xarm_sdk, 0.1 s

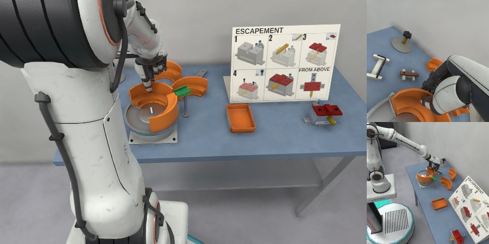R 601 66 987, -1 -2 -100, 98 20 -2, 0, tips 21 55 177, 33 75 178, 9 77 178, -14 60 79, -31 59 72. Base. Camera -69 -130 1538, 67 7 -74, 8 -100 -1
arm.set_servo_cartesian([601.2, 65.5, 987.4, -179.0, 0.7, 101.4])
arm.set_gripper_position(0)
arm.move_thumb(20.8, 54.8, 176.5)
arm.move_index(33.4, 75.2, 178.3)
arm.move_middle(8.7, 76.6, 177.6)
arm.move_ring(-14.0, 60.3, 79.4)
arm.move_little(-31.3, 59.5, 72.2)
base.move(0.0, 0.0, 0.0)

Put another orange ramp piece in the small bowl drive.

arm.set_servo_cartesian([600.6, 65.3, 986.3, -178.8, 0.7, 101.4])
arm.set_gripper_position(12)
arm.move_thumb(20.9, 54.5, 176.5)
arm.move_index(33.4, 76.4, 178.2)
arm.move_middle(8.6, 77.4, 177.5)
arm.move_ring(-14.2, 60.6, 79.0)
arm.move_little(-30.8, 59.4, 72.3)
base.move(-0.1, 0.1, 0.0)
